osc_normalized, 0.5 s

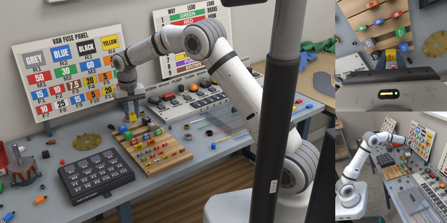R 569 371 86, -1 -1 -100, -12 99 0, 27. Camera -521 417 725, 85 -14 -50, -20 -98 -5

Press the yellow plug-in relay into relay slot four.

[-0.241, 0.157, 0.168, -0.003, 0.008, -0.528, 0.99]
